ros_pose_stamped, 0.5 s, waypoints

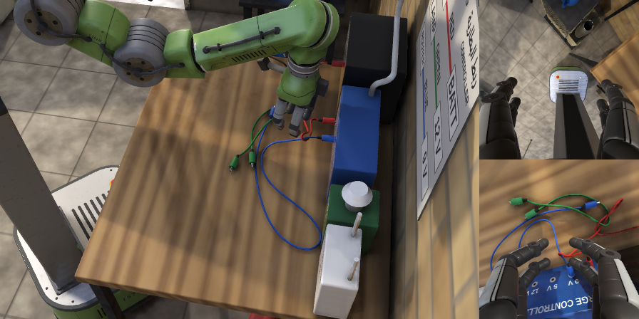R 420 -450 99, -3 5 -100, 88 48 0, 31, tips 18 -23 147, 18 24 146, -18 23 146, -18 -23 146. L 371 117 137, 0 0 -100, 0 -100 0, 126, tips 18 74 147, 18 -74 147, -18 -74 147, -18 74 147. Base. Camera -70 -1006 934, 33 51 -80, 83 -56 -1
right_pose: {position: {x: 0.4205, y: -0.4504, z: 0.0991}, orientation: {x: -0.508, y: -0.861, z: -0.013, w: 0.023}}
right_gripper: {position: 0.0309}
right_thumb: {thumb_x: 0.0184, thumb_y: -0.0233, thumb_z: 0.1468}
right_index: {index_x: 0.0184, index_y: 0.0236, index_z: 0.1462}
right_middle: {middle_x: -0.0184, middle_y: 0.0235, middle_z: 0.1463}
right_ring: {ring_x: -0.0184, ring_y: -0.0232, ring_z: 0.1465}
left_pose: {position: {x: 0.3705, y: 0.1167, z: 0.1375}, orientation: {x: -1.000, y: 0.000, z: 0.001, w: 0.001}}
left_gripper: {position: 0.1261}
left_thumb: {thumb_x: 0.0184, thumb_y: 0.0740, thumb_z: 0.1466}
left_index: {index_x: 0.0184, index_y: -0.0741, index_z: 0.1465}
left_middle: {middle_x: -0.0184, middle_y: -0.0741, middle_z: 0.1465}
left_ring: {ring_x: -0.0184, ring_y: 0.0741, ring_z: 0.1465}
base: {forward: 0.0000, left: 0.0000, turn_left: 0.000}

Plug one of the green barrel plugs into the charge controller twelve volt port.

right_pose: {position: {x: 0.3690, y: -0.4160, z: 0.0968}, orientation: {x: -0.771, y: -0.636, z: -0.018, w: 0.018}}
right_gripper: {position: 0.0308}
right_thumb: {thumb_x: 0.0184, thumb_y: -0.0240, thumb_z: 0.1468}
right_index: {index_x: 0.0184, index_y: 0.0237, index_z: 0.1463}
right_middle: {middle_x: -0.0184, middle_y: 0.0237, middle_z: 0.1462}
right_ring: {ring_x: -0.0184, ring_y: -0.0235, ring_z: 0.1463}
left_pose: {position: {x: 0.3702, y: 0.1170, z: 0.1376}, orientation: {x: -1.000, y: 0.000, z: 0.001, w: 0.000}}
